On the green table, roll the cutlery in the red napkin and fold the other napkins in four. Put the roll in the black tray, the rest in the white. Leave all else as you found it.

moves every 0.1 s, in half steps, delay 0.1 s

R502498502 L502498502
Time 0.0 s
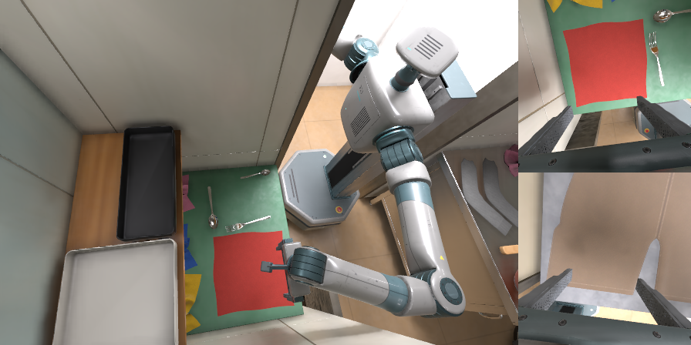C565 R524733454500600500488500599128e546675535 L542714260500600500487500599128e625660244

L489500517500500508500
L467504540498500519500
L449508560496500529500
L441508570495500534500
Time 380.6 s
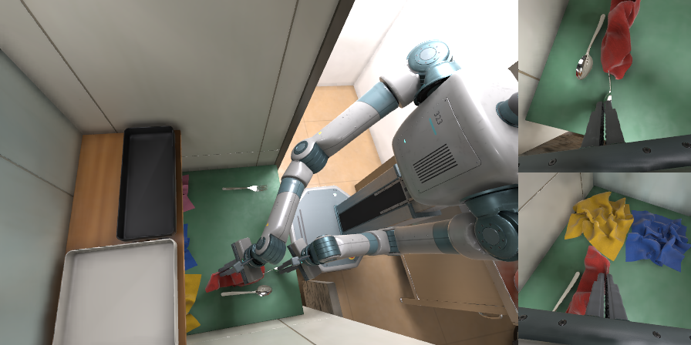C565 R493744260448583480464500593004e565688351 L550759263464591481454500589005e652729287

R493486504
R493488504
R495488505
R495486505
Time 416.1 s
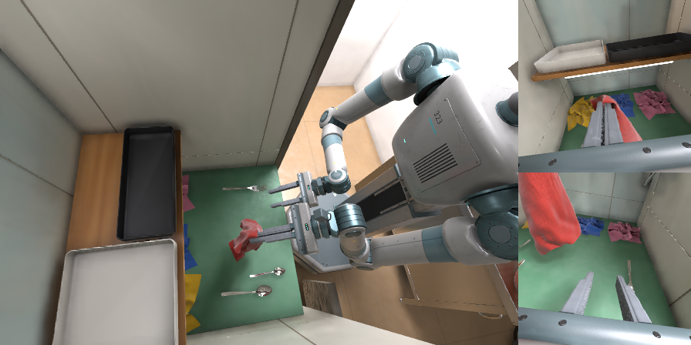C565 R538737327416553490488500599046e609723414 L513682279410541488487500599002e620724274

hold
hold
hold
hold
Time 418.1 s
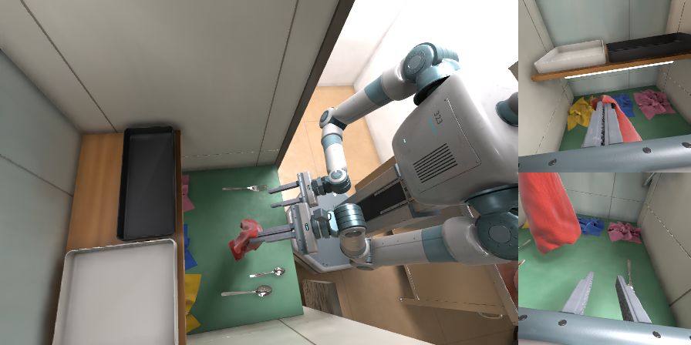C565 R538737327416553490488500599046e609723414 L513681279410541488487500599002e620724274

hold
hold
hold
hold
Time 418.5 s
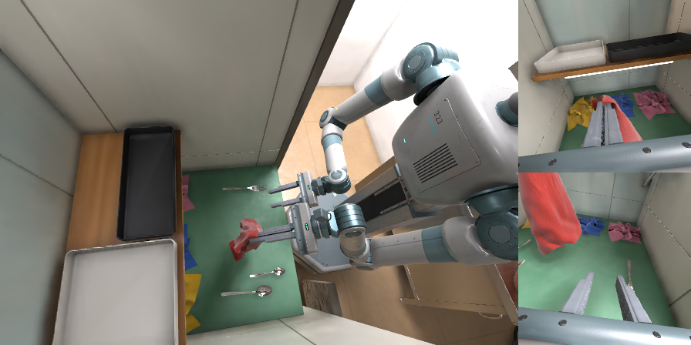C565 R538737327416553490488500599046e609723414 L513681279410541488487500599002e620724274

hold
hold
R498502480500492500500
R494506460500484500500
R491508447500478500500e468492494
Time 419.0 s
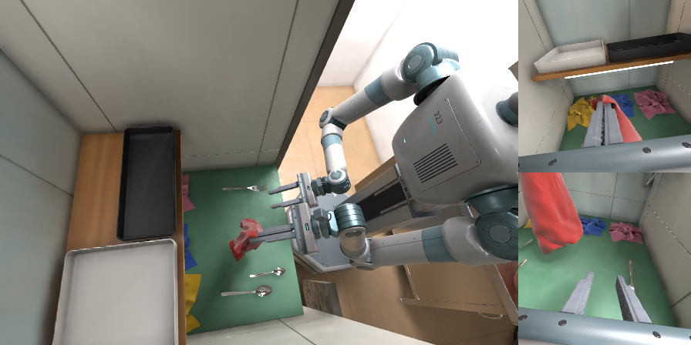C565 R537738325416553487485500599046e609723414 L513681280410541488487500599002e620724274

R490510443500478500503e464490495
R492508442500478500500
R492510442500478500500
R492508442500476500500
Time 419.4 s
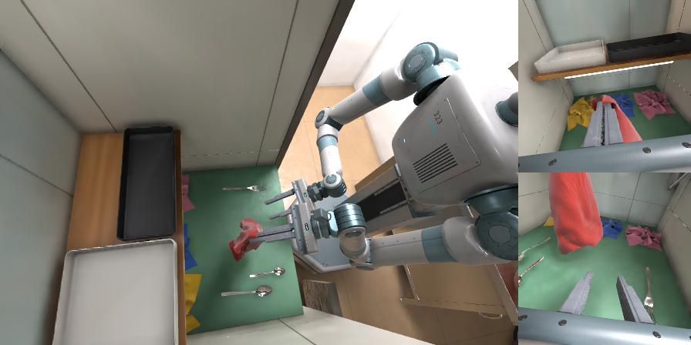C565 R535740315418553476472500596049e604722413 L513682279410541488487500599002e619724274

R492510444500476500500
R492508444500476500500
R492510444500478498500e461486490
R492508442500478498500e459484488
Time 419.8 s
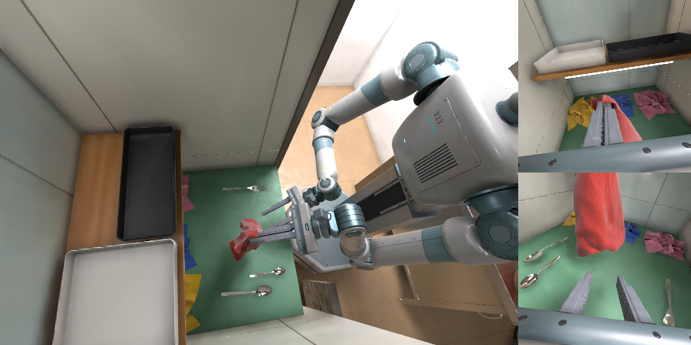C565 R533742304423553465458499591049e599720411 L513681279410541488487500599002e620724274

R492508444500478500500e461484488
R492508444500476500500e463484487
R493508448498478500500e465486489
R495504464e474488491
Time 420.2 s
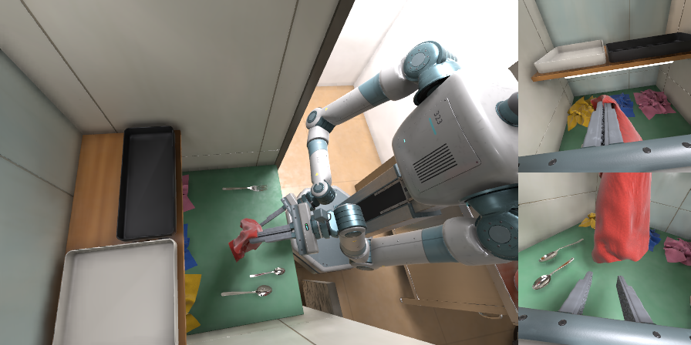C565 R531744294428553455446499584049e592718408 L513682279410541488487500599002e620724274

R501502484e487494497
R503498495500498500500e494496499
Re498498500
R502498502
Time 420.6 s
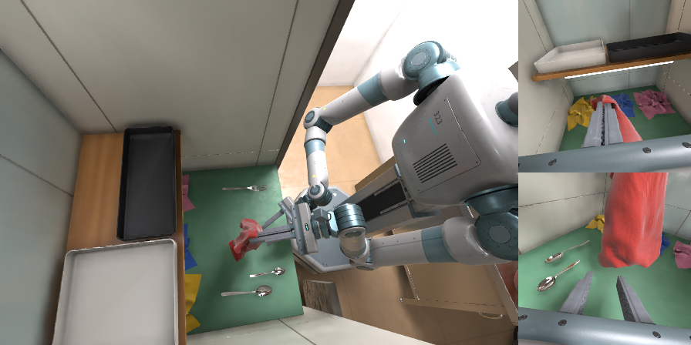C565 R531744291430553451443500582049e589717407 L513681279410541488487500599002e620724274

hold
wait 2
R492498491498498500500
R482500483498498502503
R473498477497498505500
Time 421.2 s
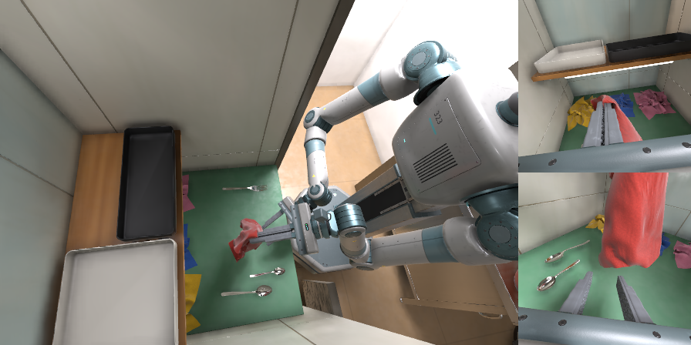C565 R531745291431553451442500582049e589716407 L513682279410541488487500599002e620724274

R472500475497496505500
R472498475497496505500
R471498478497496505500
R473498477497498505500
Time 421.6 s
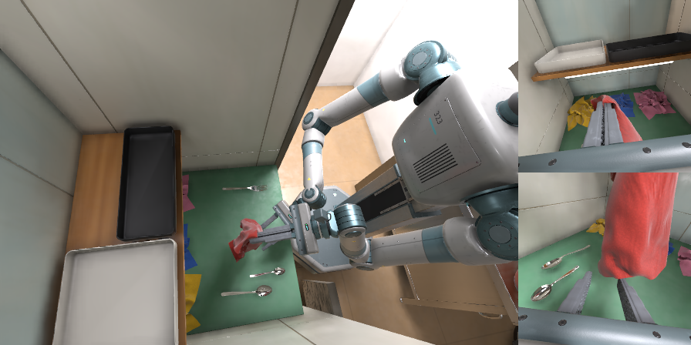C565 R525745286430550449441500580052e586715404 L513682279410541488487500599002e620724274

R473498477497498505500
R472500475497498505500
R473498477497496505500
R473498477497496505500e482492483
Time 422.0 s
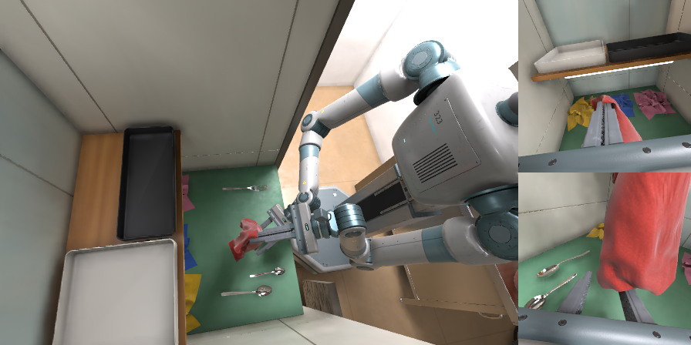C565 R520745282430547447439500580052e585715401 L513681279410541488487500599002e620724274

R473498479497498505500e482492483
R483498485496498503500
hold
hold
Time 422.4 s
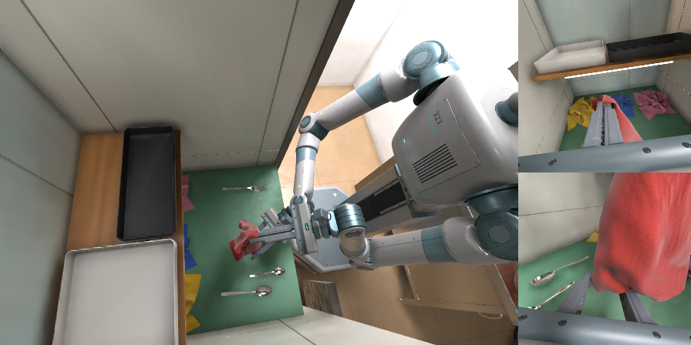C565 R515745278429544445438500579052e582714398 L513682279410541488487500599002e619724274

R502498502
hold
hold
hold
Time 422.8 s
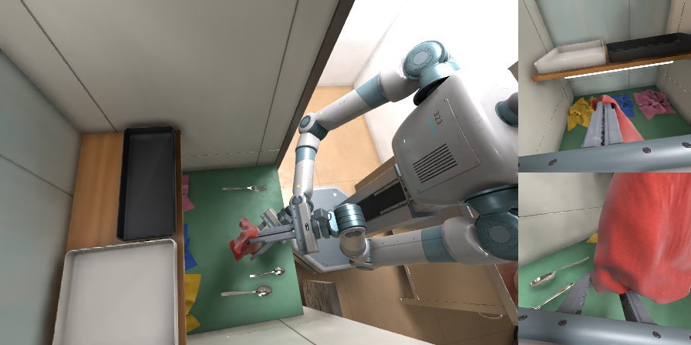C565 R515745278430544444438500578052e582714398 L513681279410541488487500599002e619724274

hold
R503494495500500500496
R504488491500500500491
R505484487
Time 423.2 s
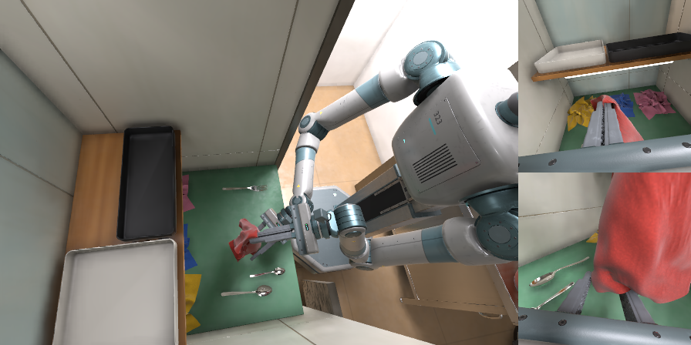C565 R515745278430544444438500578048e582714398 L513682279410541488487500599002e619724274

R506484489
R505488493
hold
hold
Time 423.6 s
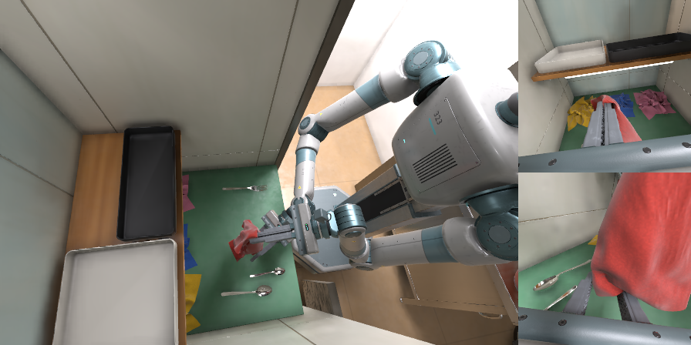C565 R515743275430544444438500578043e581713396 L513682279410541488487500599002e619724274

R502498500500500500490
R502498500500500500490
R502498500500500500490
R502498502500500500490
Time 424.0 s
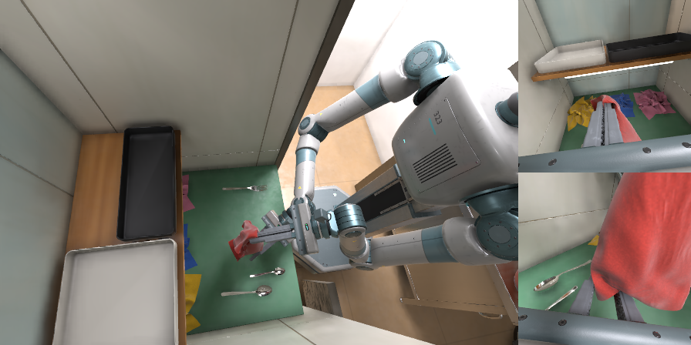C565 R515742275430544444438500578033e581713396 L513682279410541488487500599002e619724274

R502498502500500500490
R502498502500500502490
R502498500500500502490
R502498500500500500494
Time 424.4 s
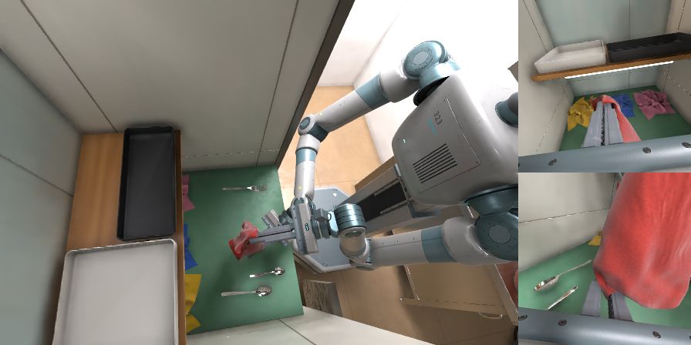C565 R515742275430544444438500578013e581713396 L513681279410541488487500599002e619724274

R500498500500500500494
R500498502500500500495
hold
hold
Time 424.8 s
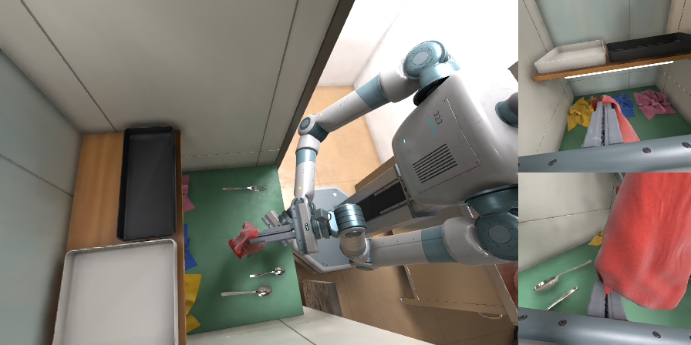C565 R515742275430544444438500578002e581713396 L513682279410541488487500599002e619724274

hold
hold
hold
hold
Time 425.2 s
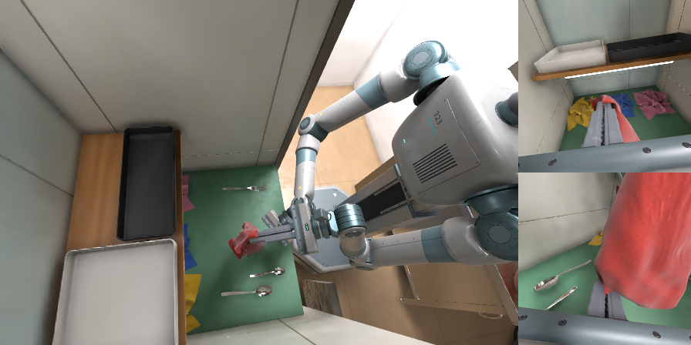C565 R515742275430544444438500578002e581713396 L513681279410541488487500599002e619724274

Re513506495
R502498500e538522488
Re561534479
Re574538474
Re577536469
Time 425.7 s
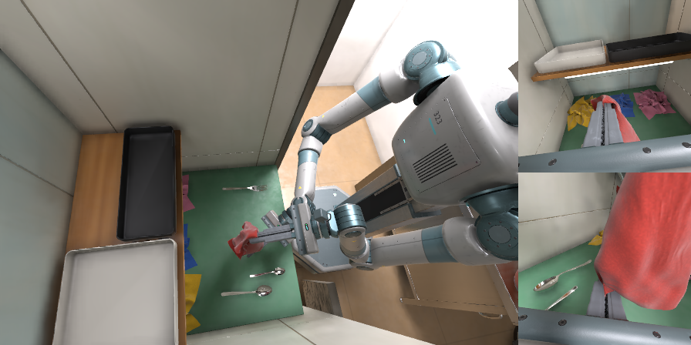C565 R515743275430544444438500578002e587716394 L513682279410541488487500599002e620724274

Re578532465
Re578530461
Re571524460
hold
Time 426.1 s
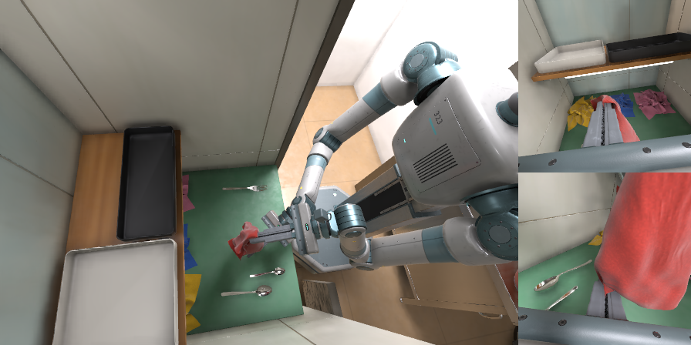C565 R515743275430544444437500578002e601722388 L513682279410541488487500599002e620724274

hold
hold
hold
hold
hold
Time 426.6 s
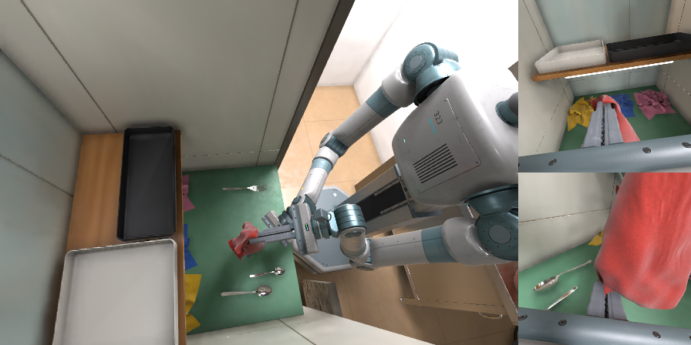C565 R515743275430544444438500578002e606724385 L513682279410541488487500599002e620724274

hold
hold
hold
hold
